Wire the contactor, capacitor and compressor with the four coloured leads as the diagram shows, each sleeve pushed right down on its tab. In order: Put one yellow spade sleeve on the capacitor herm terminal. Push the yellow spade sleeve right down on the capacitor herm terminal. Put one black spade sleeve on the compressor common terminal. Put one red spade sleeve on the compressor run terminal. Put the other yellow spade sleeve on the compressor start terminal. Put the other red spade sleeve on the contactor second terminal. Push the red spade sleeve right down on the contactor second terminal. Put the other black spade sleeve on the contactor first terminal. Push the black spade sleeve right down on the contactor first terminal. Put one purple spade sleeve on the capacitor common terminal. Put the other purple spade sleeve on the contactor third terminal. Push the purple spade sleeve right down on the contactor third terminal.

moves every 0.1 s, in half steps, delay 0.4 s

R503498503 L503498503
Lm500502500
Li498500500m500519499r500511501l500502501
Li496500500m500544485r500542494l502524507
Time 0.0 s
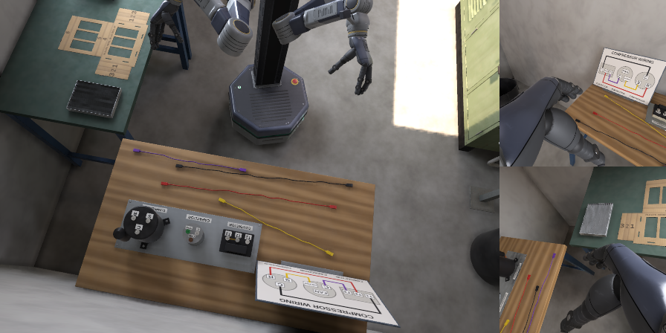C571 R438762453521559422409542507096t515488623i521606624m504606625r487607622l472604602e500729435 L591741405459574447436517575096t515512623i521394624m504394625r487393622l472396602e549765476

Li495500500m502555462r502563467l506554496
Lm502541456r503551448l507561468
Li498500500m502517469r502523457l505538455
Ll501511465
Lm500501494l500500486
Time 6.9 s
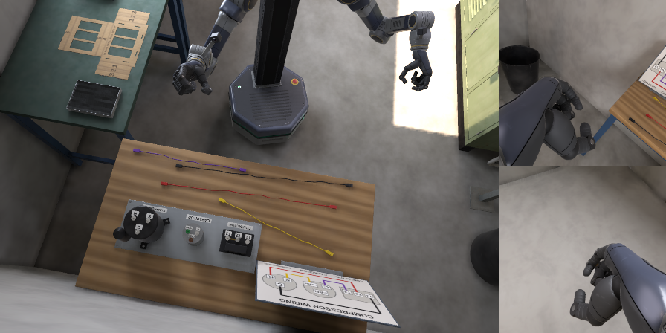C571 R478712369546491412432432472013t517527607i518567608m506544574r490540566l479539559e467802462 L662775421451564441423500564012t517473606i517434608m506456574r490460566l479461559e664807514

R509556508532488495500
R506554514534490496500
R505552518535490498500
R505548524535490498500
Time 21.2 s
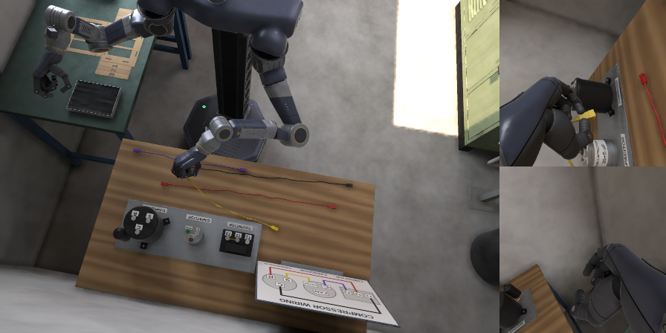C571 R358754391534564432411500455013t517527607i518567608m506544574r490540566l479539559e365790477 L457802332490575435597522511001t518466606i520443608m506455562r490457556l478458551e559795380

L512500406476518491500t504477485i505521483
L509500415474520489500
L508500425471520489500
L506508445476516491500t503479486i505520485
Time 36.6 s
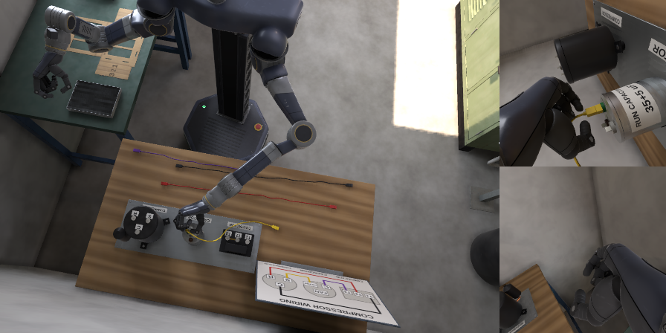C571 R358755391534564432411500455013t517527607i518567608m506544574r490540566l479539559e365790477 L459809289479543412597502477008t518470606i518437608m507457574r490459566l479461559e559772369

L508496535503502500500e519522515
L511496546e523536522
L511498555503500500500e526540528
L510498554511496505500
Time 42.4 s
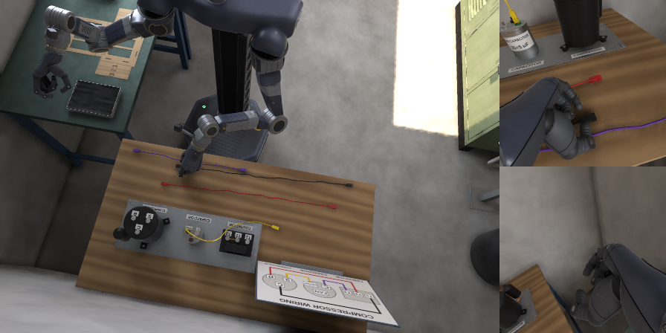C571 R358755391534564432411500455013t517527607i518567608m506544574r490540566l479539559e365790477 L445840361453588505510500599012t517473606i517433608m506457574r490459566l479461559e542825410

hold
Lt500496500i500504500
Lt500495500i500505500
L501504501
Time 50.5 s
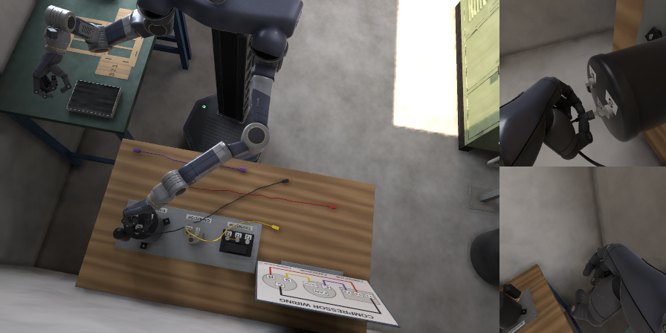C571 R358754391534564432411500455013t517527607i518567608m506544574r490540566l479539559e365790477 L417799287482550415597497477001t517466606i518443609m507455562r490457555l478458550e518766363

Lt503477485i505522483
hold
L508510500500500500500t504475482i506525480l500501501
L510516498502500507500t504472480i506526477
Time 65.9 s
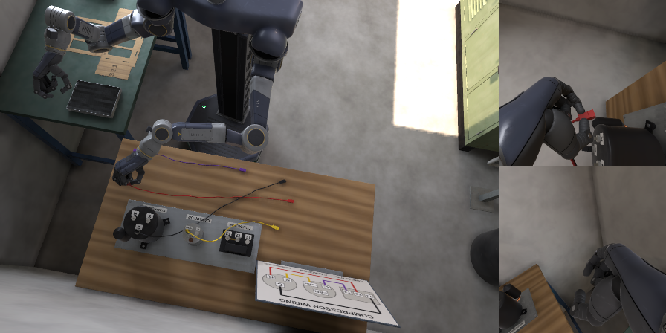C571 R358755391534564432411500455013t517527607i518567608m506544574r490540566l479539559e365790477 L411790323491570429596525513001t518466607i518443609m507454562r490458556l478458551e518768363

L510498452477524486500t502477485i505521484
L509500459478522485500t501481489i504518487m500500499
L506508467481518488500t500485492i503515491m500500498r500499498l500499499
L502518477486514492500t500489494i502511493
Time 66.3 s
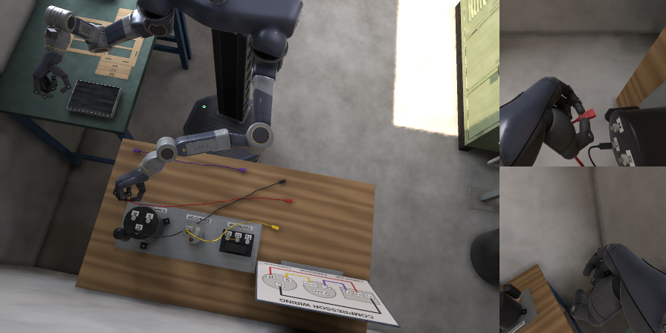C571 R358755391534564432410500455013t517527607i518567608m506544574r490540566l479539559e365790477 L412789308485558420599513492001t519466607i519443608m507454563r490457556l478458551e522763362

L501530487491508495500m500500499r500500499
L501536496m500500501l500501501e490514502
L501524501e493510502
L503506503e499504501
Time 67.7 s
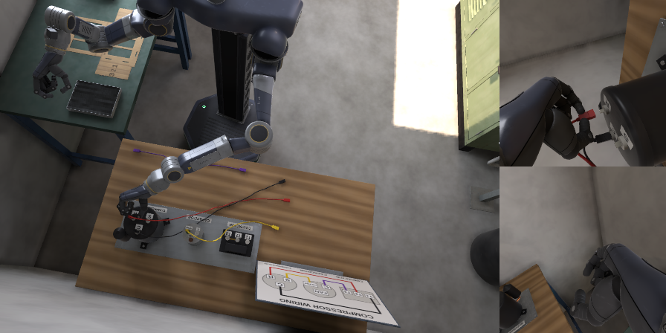C571 R358755391534564432411500455013t517527607i518567608m506544574r490540566l479539559e365790477 L413796299478547415597501476001t518466607i518443609m507454562r490457555l477458551e522762362

L503502503500498497500
L503506503498498493500
L503506503
L503506503
L503506503
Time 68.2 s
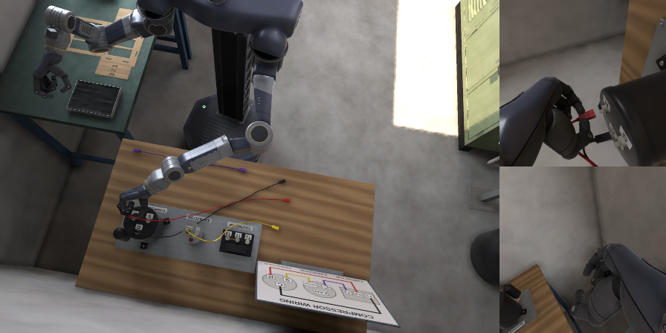C571 R358755391534564432411500455013t517527607i518567608m506544574r490540566l479539559e365790477 L413796299479548415597500476001t518466607i518443609m507454562r490457555l477458551e521762362

L503504503
L504506501
L507510498t501488494i503513492r500500501l501500500
L508512497t501486492i503515490
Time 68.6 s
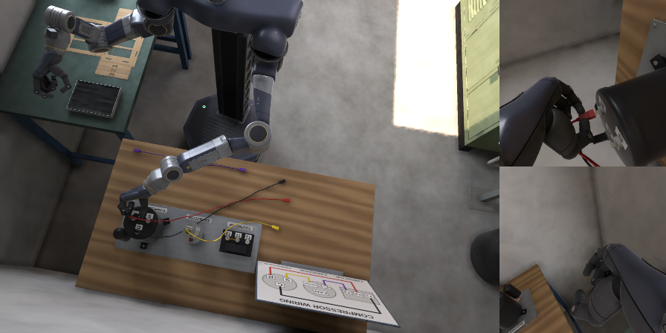C571 R358755391534564432411500455013t517527607i518567608m506544574r490540566l479539559e365790477 L413798299480547414597498477001t518466607i518443608m507454562r490457555l477458551e521762362

L508514497t502484491i504517489
Lt502482489i504518487
Lt502480487i505520485
Lt502478486i505522483
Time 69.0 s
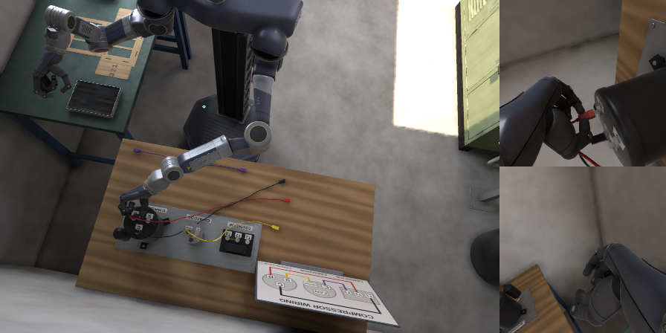C571 R358754391534564432411500455013t517527607i518567608m506544574r490540566l479539559e365790477 L413798299480547414597498476001t518466607i518443608m507454562r490457556l478458551e521763362

hold
hold
hold
hold
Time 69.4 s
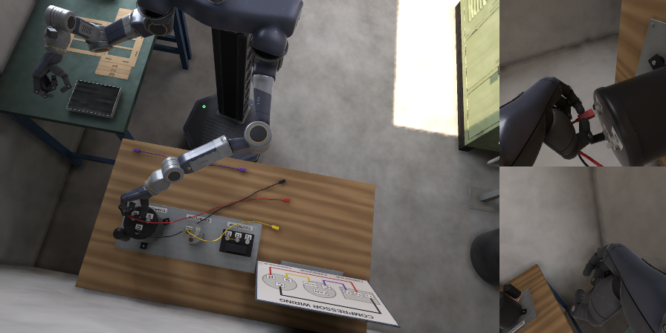C571 R358755391534564432410500455013t517527607i518567608m506544574r490540566l479539559e365790477 L413799299480547414597498476001t518466607i518443608m507454562r490457556l478458551e521763362

hold
L510516498502500507500t504475483i506524480
L510522498505500515500t504472480i506526477
L511530497506498520500i507526477
L510536498506498520500t505472479
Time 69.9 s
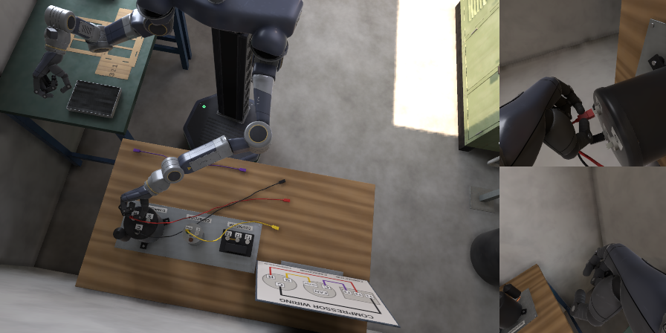C571 R358755391534564432411500455013t517527607i518567608m506544574r490540566l479539559e365790477 L413799299480547414597498476001t518465607i519443608m507454562r490457556l478458551e521763362

L508538497507500518500
L510542496507500515500
L510534496503498508500
L508524497501498501500
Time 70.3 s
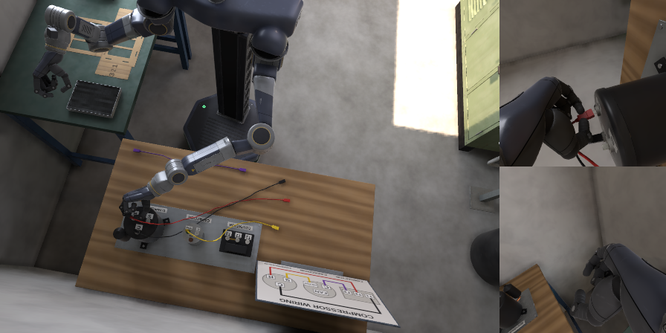C571 R358754392534564431411500455013t517527607i518567608m506544574r490540566l479539559e365790477 L414799299474546415596512476001t517464607i518442609m507454562r490457556l478458551e524771363

Lt507476482
hold
hold
L504518498500498492500
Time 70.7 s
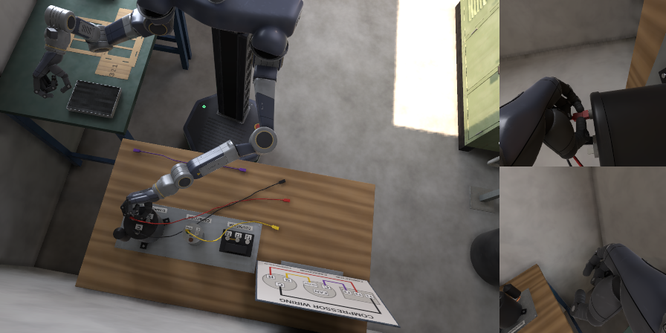C571 R358755391534564432411500455013t517527607i518567608m506544574r490540566l479539559e365790477 L414802299468545417594523476000t515462605i518439609m507454562r490457556l478458551e526777365

L501512499498498484500
L500506500498500482500
L499502501498500484500
L497498503498500484500
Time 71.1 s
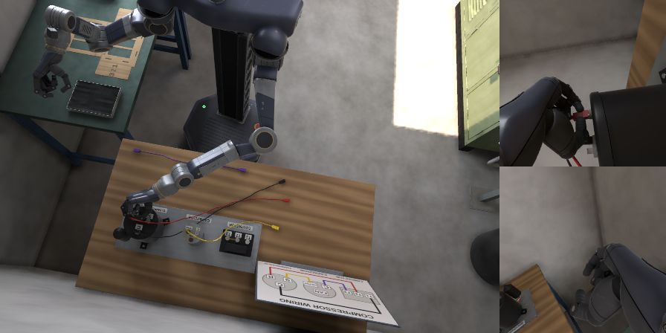C571 R358754391534564432411500455013t517527607i518567608m506544574r490540566l479539559e365790477 L414802299469545417595522476000t514461604i518439609m507454562r490457556l478458551e525776364

L494494503495500485500
L496492504
L497494503
L497494503
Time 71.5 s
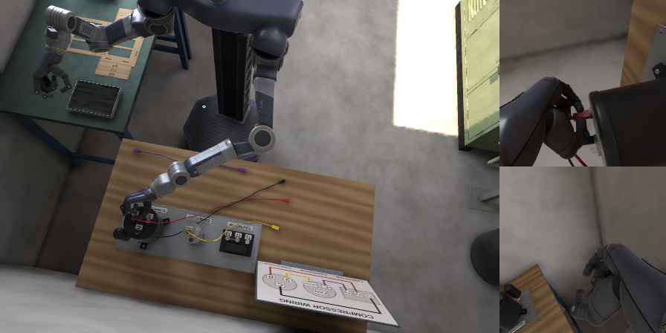C571 R358755391534564432411500455013t517527607i518567608m506544574r490540566l479539559e365790477 L413802299474547416597511477000t515462605i518440609m507454562r490457556l478458551e523769363

L497494503500500500500
hold
hold
L499500504t504480486i505524484
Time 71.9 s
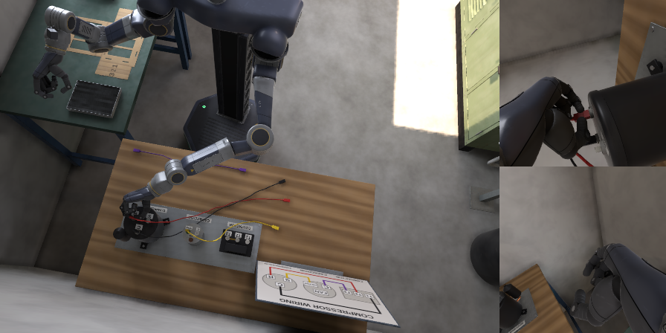C571 R358754391534564432411500455013t517527607i518567608m506544574r490540566l479539559e365790477 L413802299477547415597505477000t516462605i518440609m507454562r490457556l478458551e522768363

L499506504t501493496i501509496
Lt500501500i500499500
Lt500502500i500497500
L503506503t501503500i500495500
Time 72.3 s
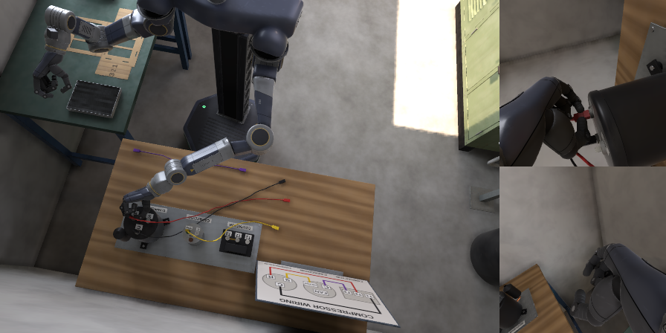C571 R358754391534564432411500455013t517527607i518567608m506544574r490540566l479539559e365790477 L413802299477548415597505477000t516463605i518440609m507454562r490457556l478458551e522768363

L504502501t501504501i500495500
Lt501503500
L504498501i500499499m500501503r500501502l500501501
Lt501501500i500501499m500502507r500503504l501503503
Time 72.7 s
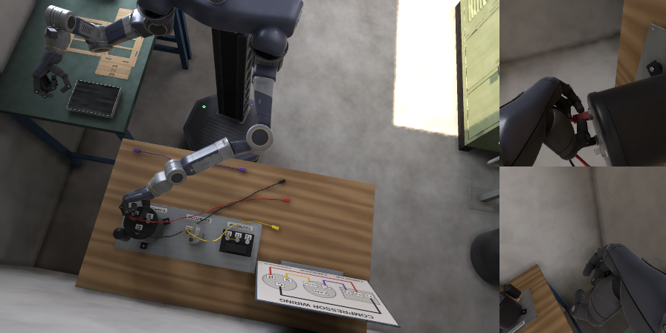C571 R358755391534564432410500455013t517527607i518567608m506544574r490540566l479539559e365790477 L413803300477548415597505477004t515466605i518438609m507454562r490457556l478458551e522769363

Lm500502507r500501505l500501504
L504496504t501502501i499500500m500501507r500501503l500501503
L506488511m500500505r500500502l501500505
L506478520m500500504r500500502e508490497
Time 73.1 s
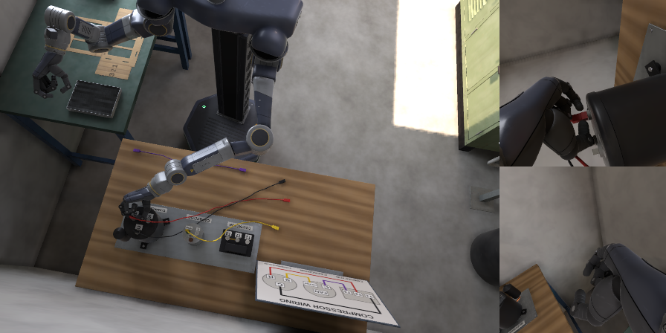C571 R358755391534564432410500455013t517527607i518567608m506544574r490540566l479539559e365790477 L413803299477548415597505477008t516469606i518436608m507456565r490458558l478460552e522769363

L506468531i500500499r500500502l501500504
L511460538r500500502l500500502
L515448545r500500502
L517444549r500500502
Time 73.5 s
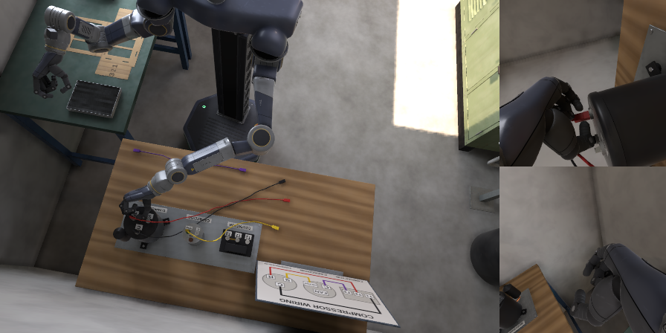C571 R358755391534564432411500455013t517527607i518567608m506544574r490540566l479539559e365790477 L414800301477548415597505477009t517470606i517436608m507457573r490459562l479461557e524768363

L518450545510498507500r500500502
L518460534520494514500
L522470524526492516500r500501501
L526476516527490518500
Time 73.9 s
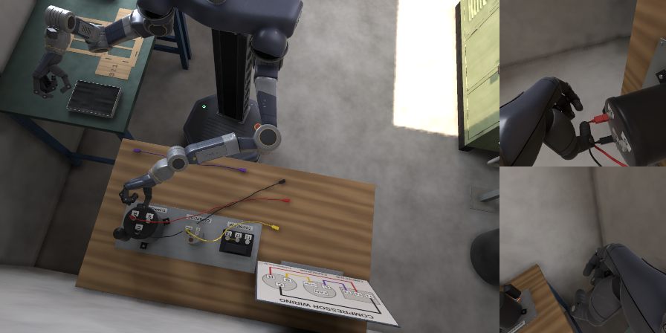C571 R358754391534564432411500455013t517527607i518567608m506544574r490540566l479539559e365790477 L416790311477548415597505477009t517471606i518436607m507457574r490459564l479461559e530766362

L531478513529490519500
L537478513532488519500
L544478512530486518500e538504506
L548478510529486516500
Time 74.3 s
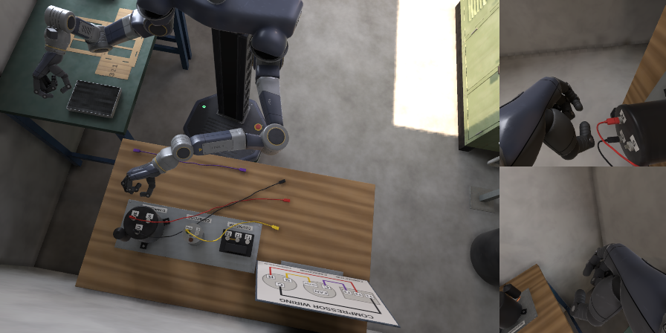C571 R358755391534564432411500455013t517527607i518567608m506544574r490540566l479539559e365790477 L421783317476559423597520484009t517471607i518436607m507457574r490460566l479461559e535766362

L554478510529486516500
L558480509530486518500
L562480507529484516500
L567480508529482516500
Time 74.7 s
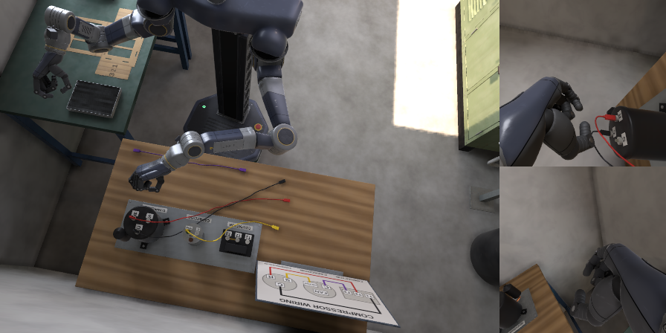C571 R358755391534564432411500455013t517527607i518567608m506544574r490540566l479539559e365790477 L430779319473572436594535500009t517471607i518436607m507457574r490460566l479461559e543768364

L569480508529482516500e546508519
L572480505527480515500e547504520
L575480505527480515500e547508523
L578480505527480515500e544514526
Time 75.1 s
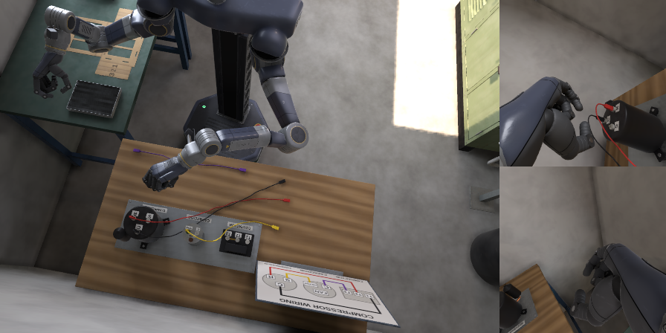C571 R358755391534564432411500455013t517527607i518567608m506544574r490540566l479539559e365790477 L443775322470581450587544520009t517471607i518436607m507457574r490460566l479461559e553772367

L578480505524480515500e544510529
L581482505524478515500e543508530
L582484504524478515500e542508532
L579484504524478515500e539508532
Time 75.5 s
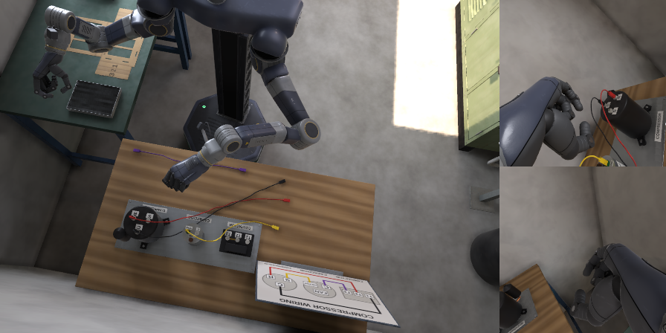C571 R358755391534564432411500455013t517527607i518567608m506544574r490540566l479539559e365790477 L459771323467587463577547543009t517471607i518436607m507457574r490460566l479461559e564774372

L579484504524476515500e538506533
L579484504524476515500e535506533
L578486503522476515500e532506533
L575486503522476515500e530506532
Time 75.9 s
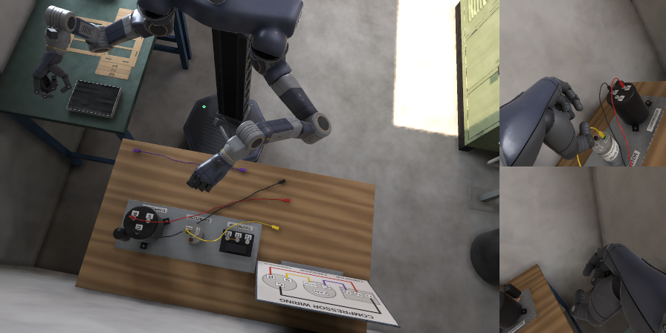C571 R358754391534564432411500455013t517527607i518567608m506544574r490540566l479539559e365790477 L477768324462589474562546563009t517471607i518436607m507457574r490460566l479461559e574776380

L574488504522476515500e528504532
L571488504520474517500
L567488503520474517500
L564490503520474517500
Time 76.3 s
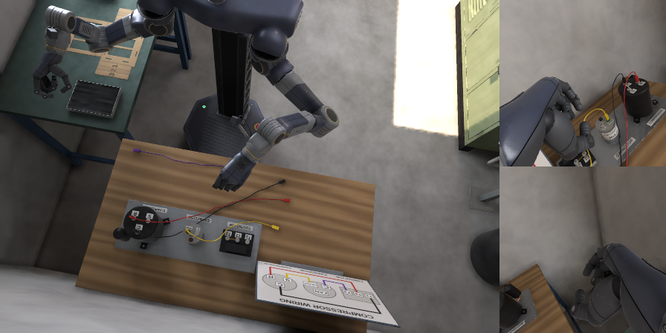C571 R358755391534564432411500455013t517527607i518567608m506544574r490540566l479539559e365790477 L493765324455588482544539581009t517471607i518436607m507457574r490460566l479461559e582778387

L559492502517474517500
L555492503516472518500e518502528
L550492503516472518500
L545494505516474518500
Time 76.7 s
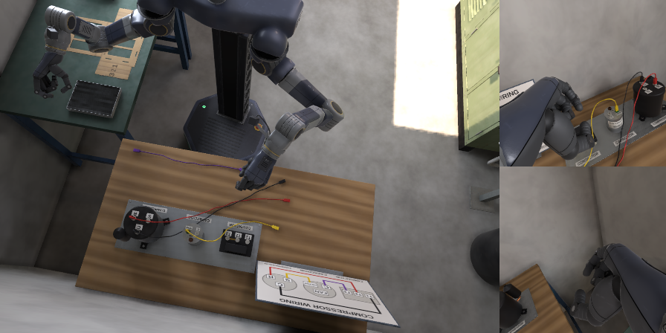C571 R358754391534564432411500455013t517527607i518567608m506544574r490540566l479539559e365790477 L508762324447584486521529593009t517471606i518436607m507457574r490460566l479461559e587779394

L538496503515474519500
L534496502513472521500
L527496504513472521500
L521500504512474520500
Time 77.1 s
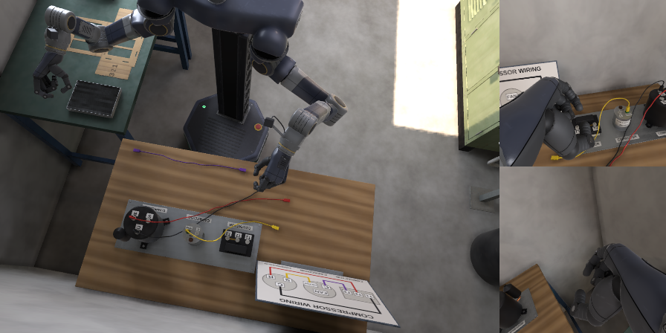C571 R358754391534564432411500455013t517527607i518567608m506544574r490540566l479539559e365790477 L519761325439578484498518598009t517471607i518436607m507457574r490460566l479461559e590780400

L514508503510476518500e503512514
L509520503507478518500e500520517
L504542504506488511500
L500558503
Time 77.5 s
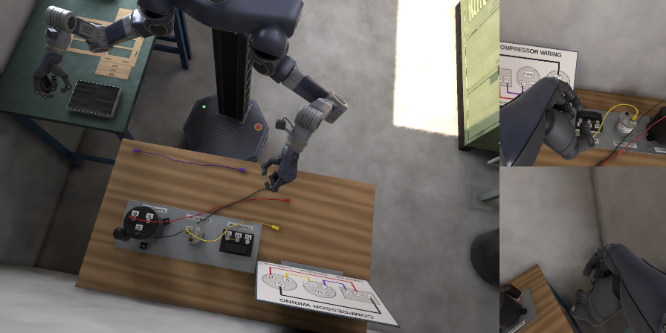C571 R358754391534564432411500455013t517527607i518567608m506544574r490540566l479539559e365790477 L525760324431569478475506597009t517471607i518436607m507457574r490460566l479461559e591783403

L501556501500500500500
L500544503
L500524503
hold
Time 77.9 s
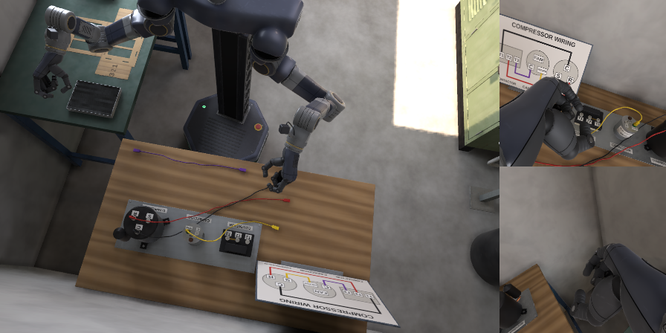C571 R358754391534564432411500455013t517527607i518567608m506544574r490540566l479539559e365790477 L526768324428564474465499594009t517471607i518436607m507457574r490460566l479461559e589790408

hold
hold
B500503502
B500513509
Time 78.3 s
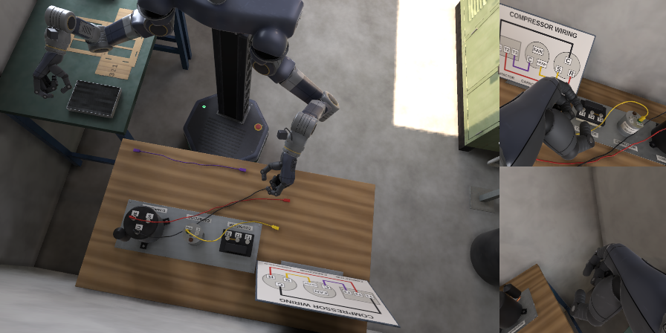C571 R358754391534564432411500455013t517527607i518567608m506544574r490540566l479539559e365790477 L526775325428564474465500594009t517471607i518436607m507457574r490460566l479461559e587795411

B499526519
B498539529
B498549536
B497555540
B497558543
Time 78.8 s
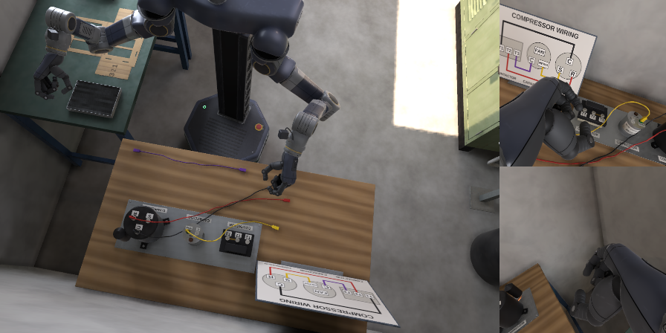C571 R361755388536564432411501454013t517527607i518567608m506544574r490540566l479539559e370790471 L530774325429565472464500593009t517471607i518436607m507457574r490460566l479461559e594795412

B497559543
B497555541
B497548536
B498539530
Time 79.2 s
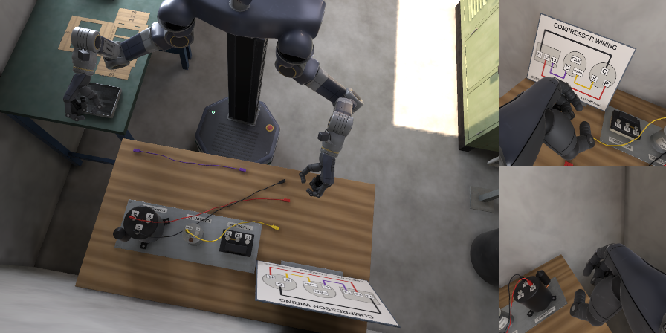C571 R395754367543565437417500444013t517527607i518567608m506544574r490540566l479539559e394790450 L570775323432564464453499588009t517471607i518436607m507457574r490460566l479461559e624795418

B499528521
B500515511
hold
hold
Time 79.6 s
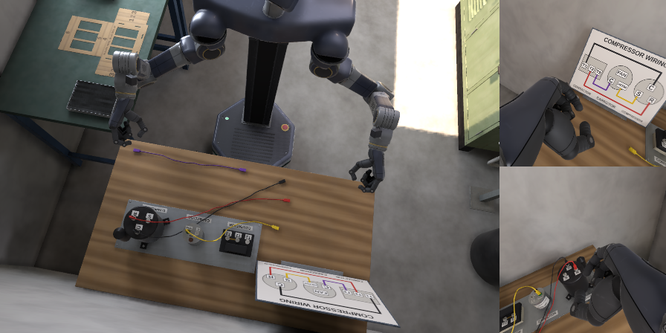C571 R432754350550565442425500434013t517527607i518567608m506544574r490540566l479539559e418790433 L611775327437564457443499582009t517471606i518436607m507457574r490460566l479461559e650795427

hold
hold
hold
hold
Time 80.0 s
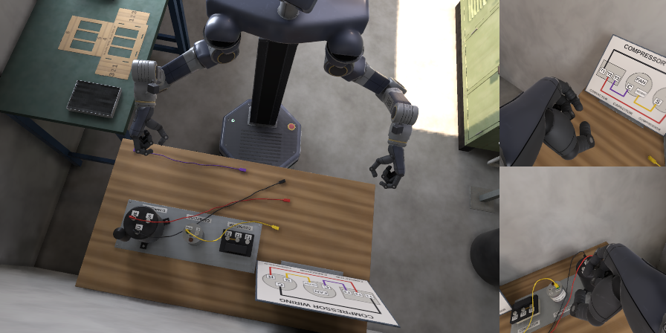C571 R440754346552565444426500432013t517527607i518567608m506544574r490540566l479539559e422790431 L620775329438564455441499580009t517471607i518436607m507457574r490460566l479461559e655795429

hold
hold
hold
hold
